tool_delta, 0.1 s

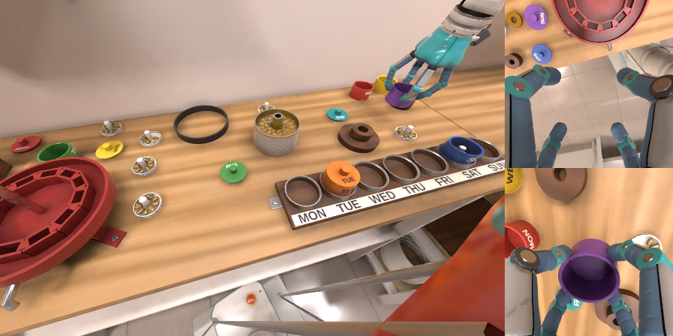R 374 229 424, -4 99 14, -46 11 -88, 52, tips 0 -32 123, 33 0 123, 0 33 123, -33 0 123. L -359 47 -6, 1 100 0, 71 0 70, 76, tips 0 45 123, 45 0 123, 0 -45 123, -45 0 123. Base. Head -30 52. Camera 313, 0 78 62, 100 0 0

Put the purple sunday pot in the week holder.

R552491493500500502485t500515495i479500493m500478492r520500493 L500500500500500500501t500500500i500500500m500500500r500500500 B500500500
